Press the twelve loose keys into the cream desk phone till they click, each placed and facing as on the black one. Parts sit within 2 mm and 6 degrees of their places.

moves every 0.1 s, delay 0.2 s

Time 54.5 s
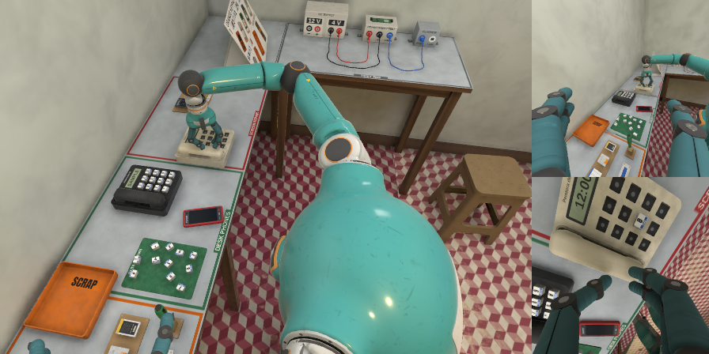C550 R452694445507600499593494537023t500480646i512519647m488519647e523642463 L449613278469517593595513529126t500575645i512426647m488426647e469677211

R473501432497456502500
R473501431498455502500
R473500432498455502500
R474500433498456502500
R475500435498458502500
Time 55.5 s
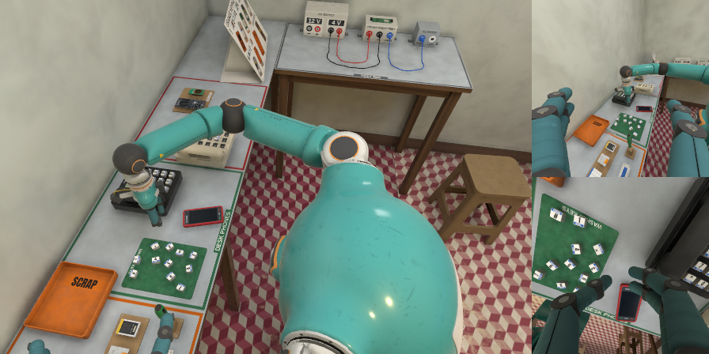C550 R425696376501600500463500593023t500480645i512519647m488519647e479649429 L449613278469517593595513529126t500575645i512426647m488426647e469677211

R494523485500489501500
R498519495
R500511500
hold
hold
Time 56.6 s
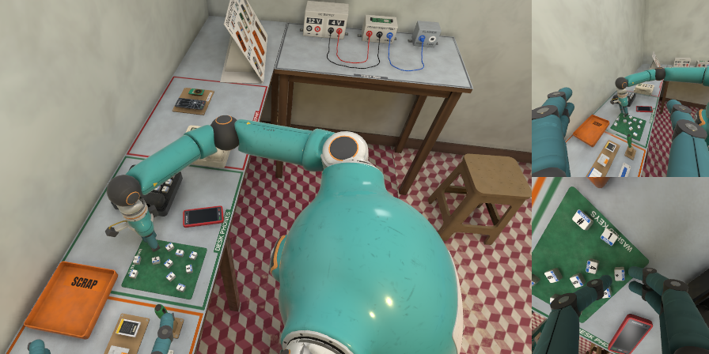C550 R421709366500600500442500581023t500480645i512519647m488519647e474655418 L449613278469517593595513529126t500575645i512426647m488426647e469677211

R500506500
R500504500t500504500i500495500m500496500
Rt500505500m500495500
Rt500505500i500494500m500495500
Rt500505500i500494500m500495500
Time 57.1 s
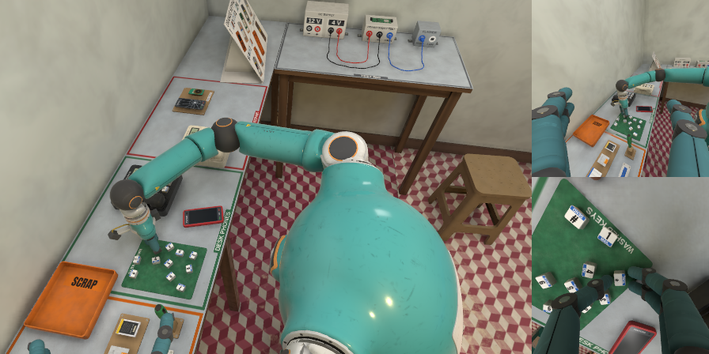C550 R422712366500600500442500582019t500482645i512517647m488518647e475657419 L449613278469517593595513529126t500575645i512426647m488426647e469677211

Rt500501500i500497500m500494500
Rt500503499i500497499m500498499
R501498501t500505498i500497498m500497498
R502484504500503500500m500498498
R504470510500507500500t500507498i500496499m500496499
R509466522500515500500i500495499
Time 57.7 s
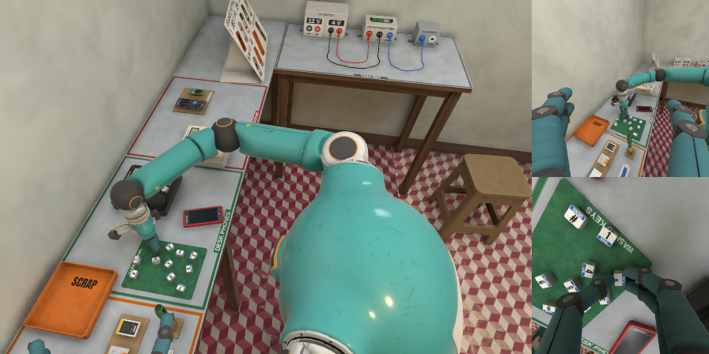C550 R422712366500600500442500582013t500484646i512514647m488514647e475657419 L449613278469517593595513529126t500575645i512426647m488426647e469677211

R515470534500524500500
R518476544500531500500
R521483551500536500500
R525491558500541499500
R527497562500545499500
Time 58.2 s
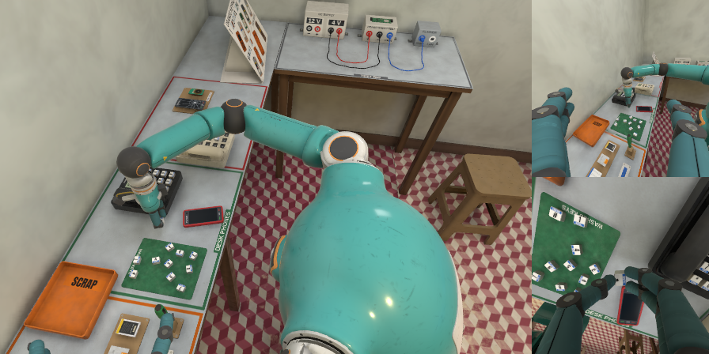C550 R428696380499600500474500597012t500485646i512514647m488514647e481649432 L449613278469517593595513529126t500575645i512426647m488426647e469677211

R528500566501547499500
R529500568501549499500
R530499568500549500500
R529499566500548500500
R528500564501546499500e549484520
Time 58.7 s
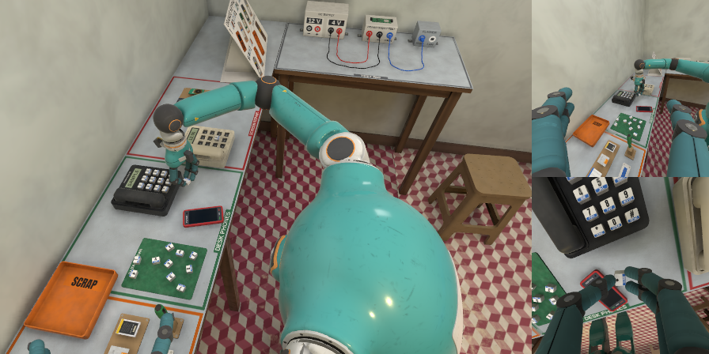C550 R442694414500600500556500583012t500485646i512514647m488514647e505647455 L449613278469517593595513529126t500575645i512426647m488426647e469677211

R526500559501542499500
R523501553501538499500
R520503547501534500500
R516508538500527500500
R512514528500520500500
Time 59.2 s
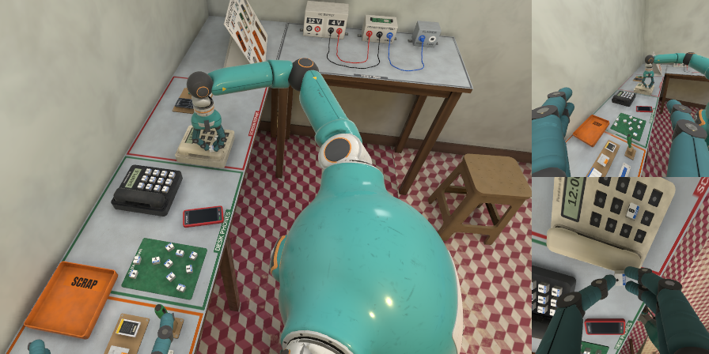C550 R457694448500600500599500515012t500485646i512514647m488514647e530640465 L449613278469517593595513529126t500575645i512426647m488426647e469677211

R506516516501511500500
R502514505
R500508500500500500500
hold
hold
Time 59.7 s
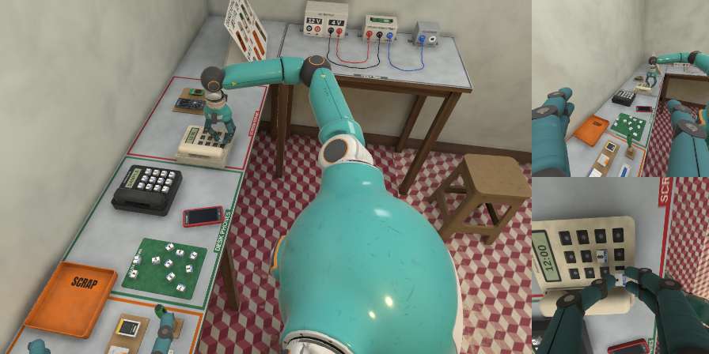C550 R463701461500600500599500483012t500485646i512514647m488514647e537639466 L449613278469517593595513529126t500575645i512426647m488426647e469677211

hold
R500501500
hold
R500500500
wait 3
R500503499501500500500
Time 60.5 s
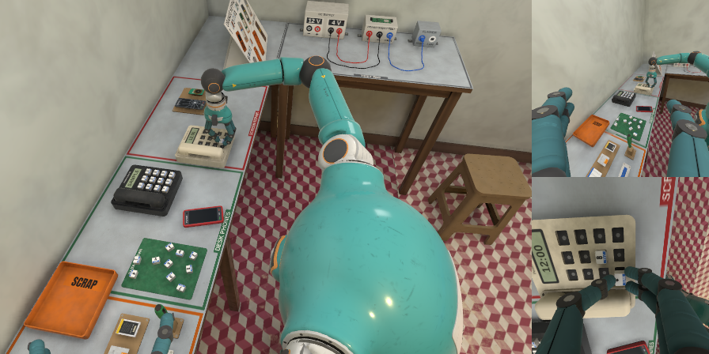C550 R463701461500600500599500483012t500485646i512514647m488514647e537639466 L449613278469517593595513529126t500575645i512426647m488426647e469677211

R500506499501501500500
R500507500
R500507500
R500506500
R500504500t500504499i500496499m500496499
R500502500t500501500i500499500m500499500
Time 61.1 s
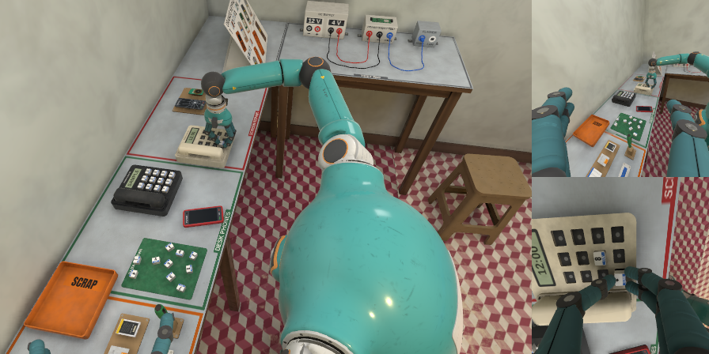C550 R463704460500600501598500482012t500485646i512514647m488514647e537640466 L449613278469517593595513529126t500575645i512426647m488426647e469677211

Rt500499500i500501500m500501500
Rt500498500i500502500m500502500
Rt500497500i500504500m500504500
Rt500497500m500504500
Rt500498499
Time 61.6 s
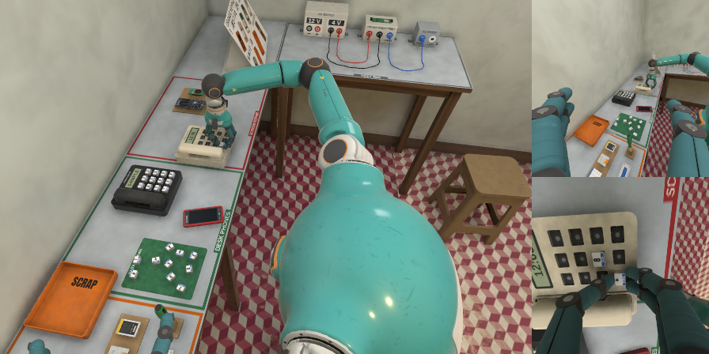C550 R463705460500600501598500482015t500483646i512515648m488515647e537640466 L449613278469517593595513529126t500575645i512426647m488426647e469677211

Ri500501499m500501499
Rt500500499m500499499
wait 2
R500497500
R501494500
R504492499500500498500
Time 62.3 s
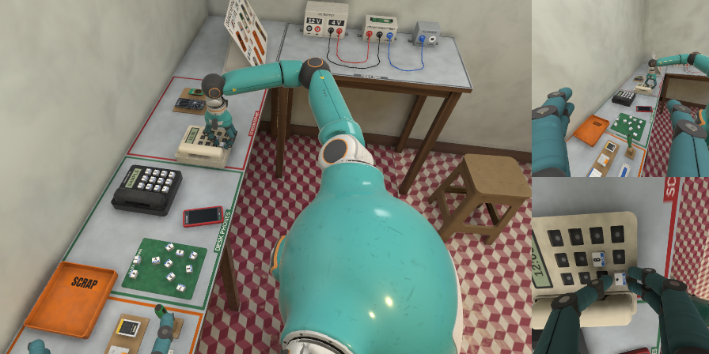C550 R463705460500600501598500482020t500481645i512518647m488518647e537640466 L449613278469517593595513529126t500575645i512426647m488426647e469677211

R507493499499500496500
R509496498498500494500
R508499498498500494500
R505503499
R502506500
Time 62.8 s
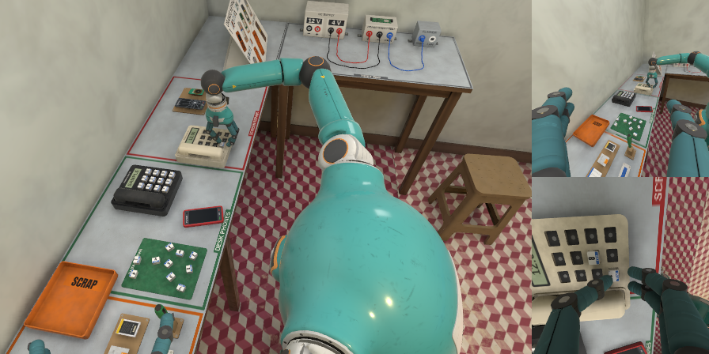C550 R465702460505600499598495482020t500481645i512518647m488518646e537640466 L449613278469517593595513529126t500575645i512426647m488426647e469677211

R501508500
R500509500500500499500
Rt500499501
hold
R502507500
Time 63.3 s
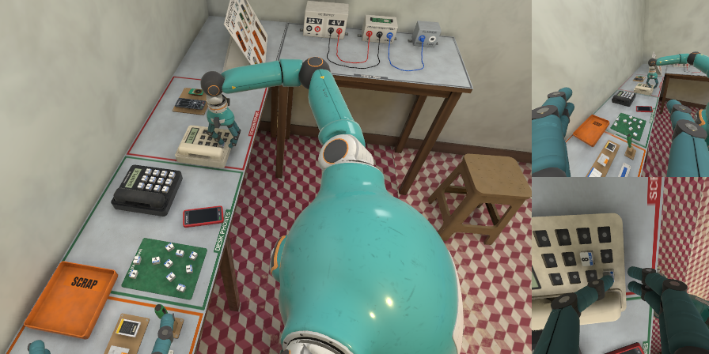C550 R466703460507600499598493482019t500482644i512518647m488518646e537640466 L449613278469517593595513529126t500575645i512426647m488426647e469677211

Rt500497502
R503506500t500495503i500501500m500501500
R502501500t500494503
R502494499t500494503
R500485495500498499500t500495502
R497476489500496500500t500499500
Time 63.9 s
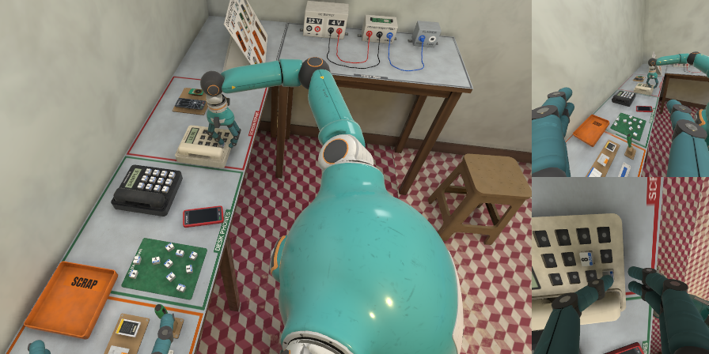C550 R467703460508600499598492482021t500480646i512519647m488519647e537640466 L449613278469517593595513529126t500575645i512426647m488426647e469677211

R496477477499493500500t500502499
R494482465499489501500
R492490455499485501500t500502499e484500497
R490495447498483501500e477502495
R489499440498481501500
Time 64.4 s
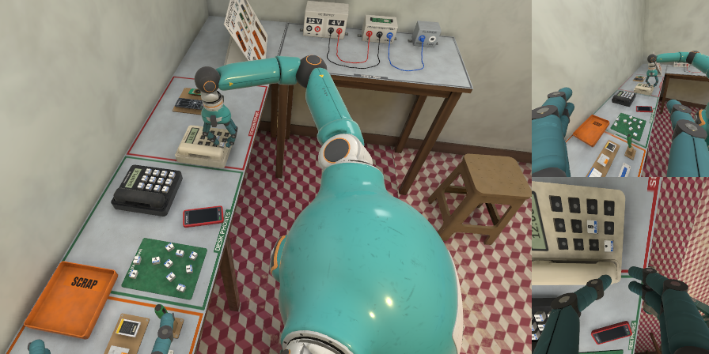C550 R465693448507600499600493496023t500479646i512519647m488519647e534638465 L449613278469517593595513529126t500575645i512426647m488426647e469677211

R488500435498478502500
R487501430498477502500
R486500427499476501500
R486500425499476501500
R486500423498475502500
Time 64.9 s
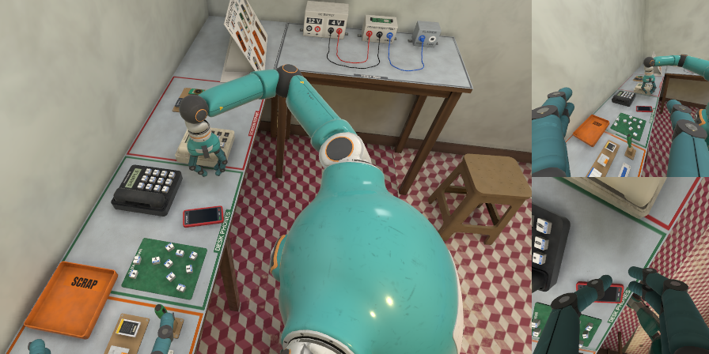C550 R458692413505600499594496535022t500480646i512519647m488519647e517643461 L449613278469517593595513529126t500575645i512426647m488426647e469677211

R487501424498475502500
R487500426499476502500e451493454
R488500429499477502500e457487452
R488501432499478502500e463494449
R489509439499480501500
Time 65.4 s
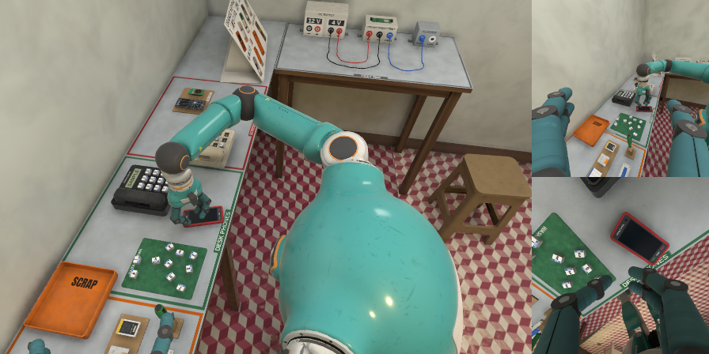C550 R451692372502600500568498574022t500480646i512519647m488519647e487647440 L449613278469517593595513529126t500575645i512426647m488426647e469677211

R490517444499482501500
R492525452499484501500
R494527461499487502500
R496525474500491501500
R497519486500495501500
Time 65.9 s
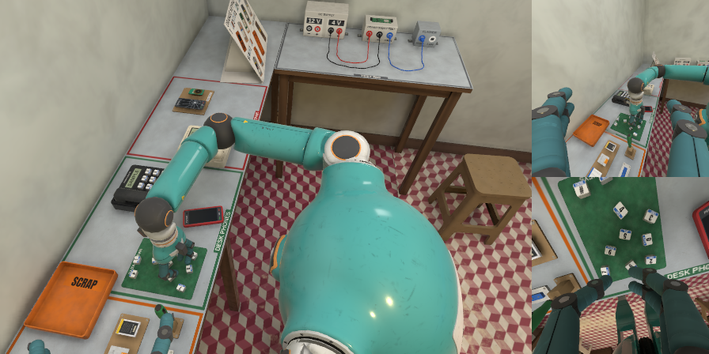C550 R446700341501600500538499592022t500480646i512519647m488519647e472648413 L449613278469517593595513529126t500575645i512426647m488426647e469677211

R499511494
R500504498
hold
hold
hold
R501504500
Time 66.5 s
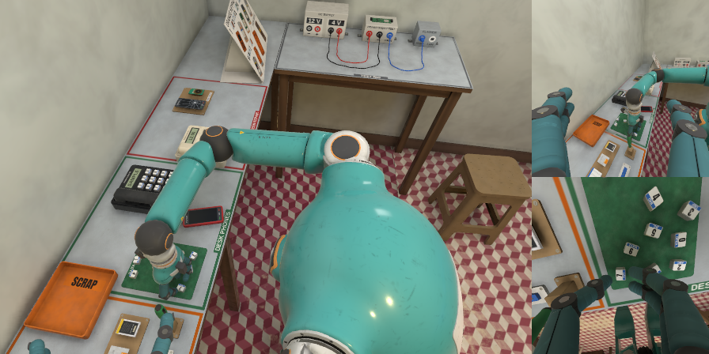C550 R445707335500600500532500595022t500480646i512519647m488519647e470653406 L449613278469517593595513529126t500575645i512426647m488426647e469677211

R501508500
R501510500500500499500
R500509500
R500506500
R500503500t500505500i500496500m500496500
R500502500i500495500m500495500
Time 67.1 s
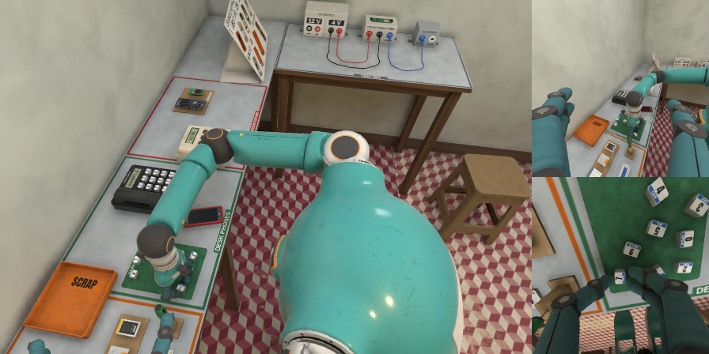C550 R445711335501600500532500595022t500480646i512519647m488519647e470655406 L449613278469517593595513529126t500575645i512426647m488426647e469677211

Rt500505500i500495500m500495500
Rt500505500i500495500m500495500
Rt500501500i500494500m500499500
Rt500503499i500498499m500498499
R500498502500501500500t500505497i500497498m500497498
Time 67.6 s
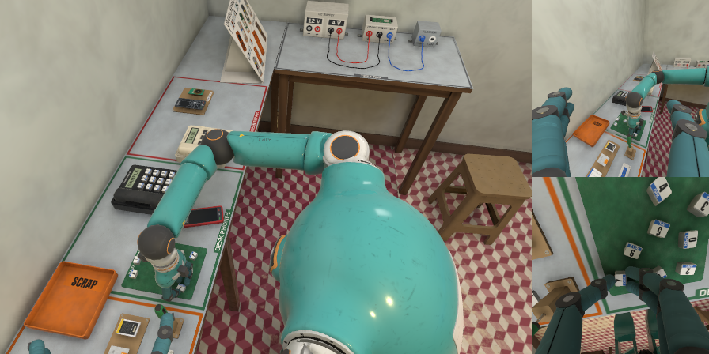C550 R445712335501600500532500595013t500485646i512515647m488515647e470655406 L449613278469517593595513529126t500575645i512426647m488426647e469677211

R501484512500504500500
R502469524500507500500t500506498i500495499m500496499
R502466536500511499500
R503470546500515498500
R504477554500517497500
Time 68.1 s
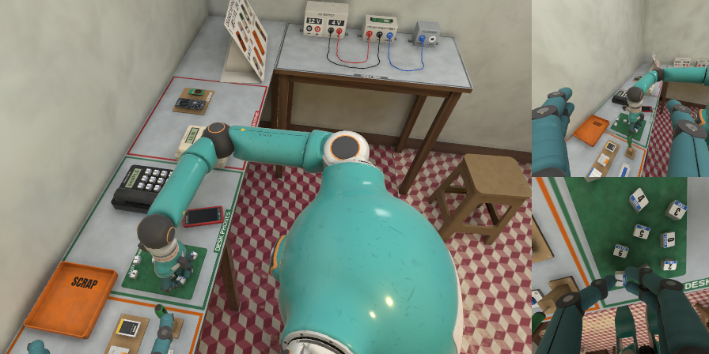C550 R446705341500600500538500593012t500485645i512514647m488514646e471652411 L449613278469517593595513529126t500575645i512426647m488426647e469677211

R505484560500519497500
R505491566501521497500
R506496571501523497500
R506500574501524496500
R506500576502524496500
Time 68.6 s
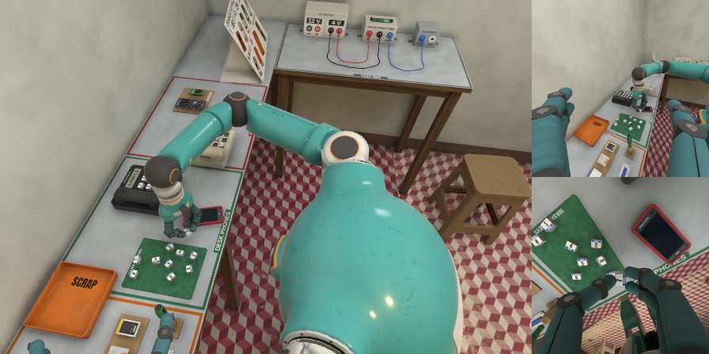C550 R448694371504600499566498575012t500485646i512514647m488514647e484646435 L449613278469517593595513529126t500575645i512426647m488426647e469677211

R506500578502524496500
R506500576502524496500
R506501574503524496500
R506500572503523497500
R505500567503521497500e524490511
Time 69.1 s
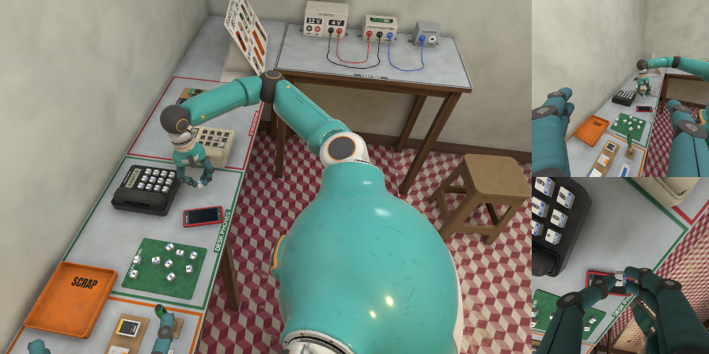C550 R451694412510599497592491537012t500485646i512514647m488514647e507643456 L449613278469517593595513529126t500575645i512426647m488426647e469677211

R505500563503520497500
R505501557503518497500
R505503549503515498500
R503509539503512498500
R502514529503509498500
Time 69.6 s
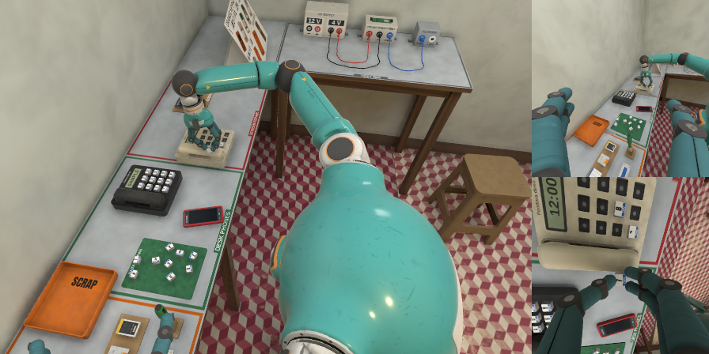C550 R454694448515599496599485498012t500485646i512514647m488514647e519640461 L449613278469517593595513529126t500575645i512426647m488426647e469677211

R501516516502505499500
R500514505
R500508500
R500503499500500500500
hold
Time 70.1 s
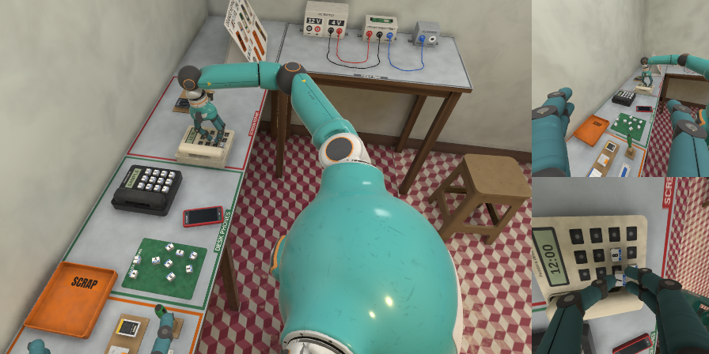C550 R455700462517598497597483483012t500485646i512514647m488514647e520642462 L449613278469517593595513529126t500575645i512426647m488426647e469677211

hold
hold
R500504501499498501500
R500508502498496501500
R500508501499497501500i500495497
R500506500
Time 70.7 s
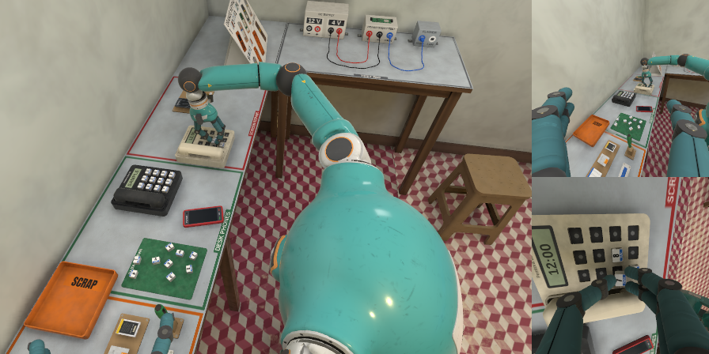C550 R455702462517599497597483485012t500485646i512514647m488514647e520643462 L449613278469517593595513529126t500575645i512426647m488426647e469677211

R500504500
hold
R499502500
R498501500t500504499i500496499m500497499
R498501500t500501500i500499500m500499500
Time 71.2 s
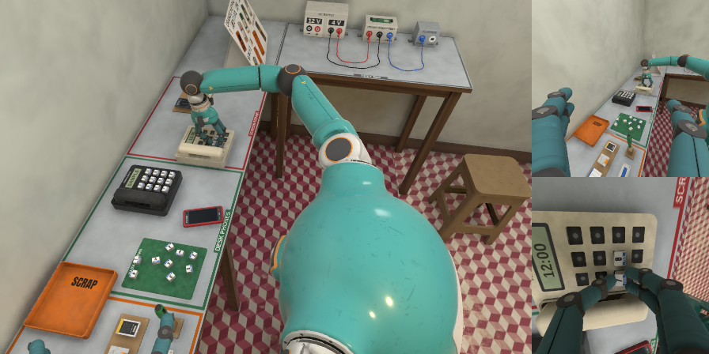C550 R455705462516599496598484487011t500485646i512514646m488514647e521644462 L449613278469517593595513529126t500575645i512426647m488426647e469677211

Rt500498500i500501500m500501500
Rt500496500i500503500m500503500
Rt500495500i500504500m500504500
hold
R500501500
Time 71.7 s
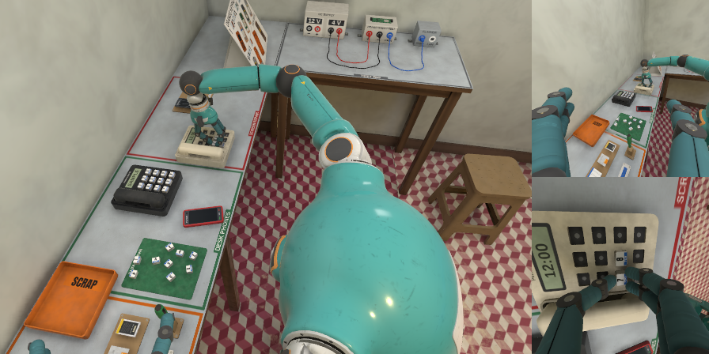C550 R455705462516599496598484487012t500486645i512515646m488515647e520644462 L449613278469517593595513529126t500575645i512426647m488426647e469677211

hold
hold
R500498500
R501495500i500499500m500502500
R505493499500500502500t500499500m500501500
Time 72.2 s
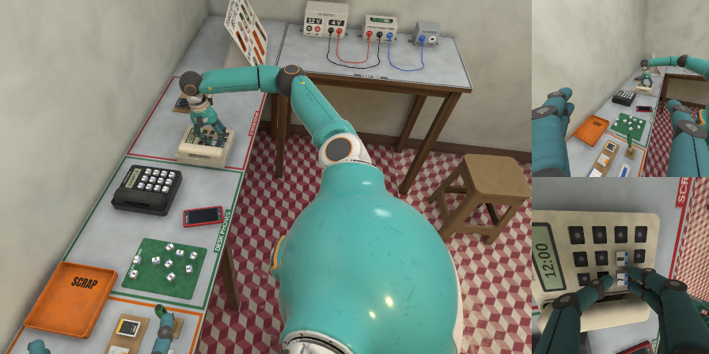C550 R455705462516599496598484487019t500482646i512518646m488517647e520644462 L449613278469517593595513529126t500575645i512426647m488426647e469677211

R510493498501500504500
R513496498502500505500i500501500m500499500
R513499498502500505500i500501500
R507503499
R502505500
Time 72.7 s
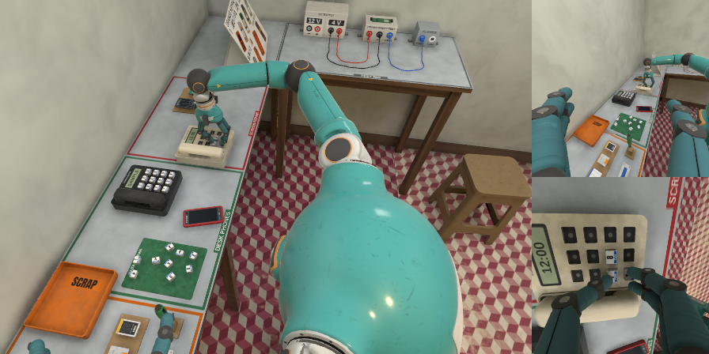C550 R459702461510599498599490487020t500481646i512517646m488518647e527641464 L449613278469517593595513529126t500575645i512426647m488426647e469677211

R500508500
R500510500
R501510500t500499501
hold
Rt500497502
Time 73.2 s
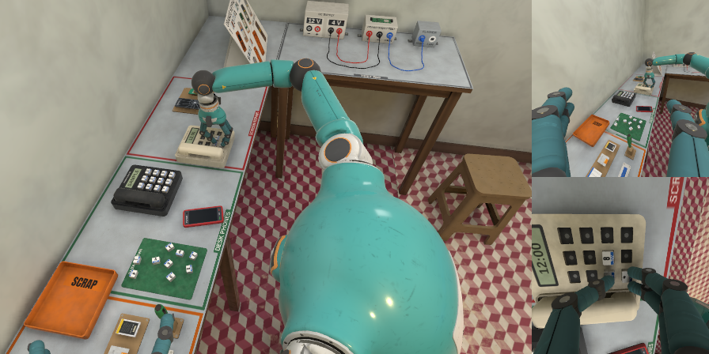C550 R460703461507600499599493487017t500483644i512518646m488518647e530640465 L449613278469517593595513529126t500575645i512426647m488426647e469677211

Rt500496503
R503507499t500494503i500501500m500501500
R503502499t500493503
R502495499500499498500t500493503
R499485495500496499500t500494502m500501500
R496476488499491500500t500498500
R492476475498482500500t500502499
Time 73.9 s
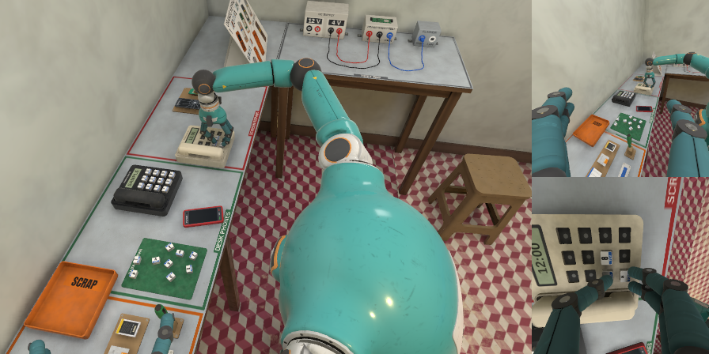C550 R460703461508600499599492487022t500479646i512519646m488518647e530640465 L449613278469517593595513529126t500575645i512426647m488426647e469677211

R489483463498474501500
R485490452497466501500
R482495443497459501500e472503491
R481499436497454502500t500501499
R480500431497450502500
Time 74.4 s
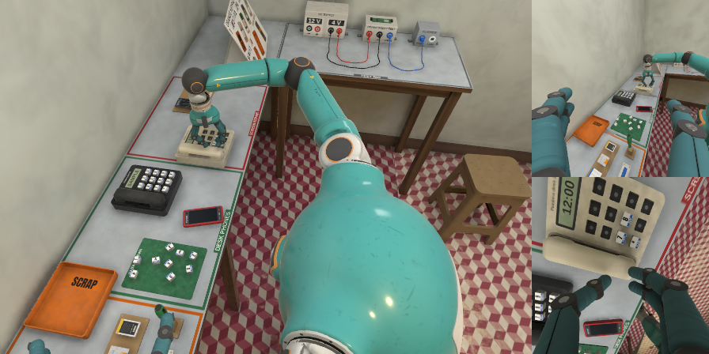C550 R455692445507600499596494527023t500479646i512519646m488519647e524639463 L449613278469517593595513529126t500575645i512426647m488426647e469677211

R479501429497449502500
R478500426497447502500
R479500428497448502500
R479502429497449502500
R480509435498452502500
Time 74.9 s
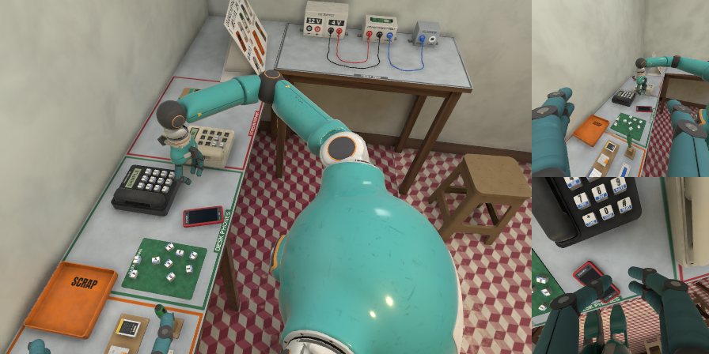C550 R444692408504600500535498594022t500480645i512519646m488519647e502644452 L449613278469517593595513529126t500575645i512426647m488426647e469677211

R482518440499456502500
R485525449499462502500
R488527458499469502500
R492525471499479501500
R496519485500489501500
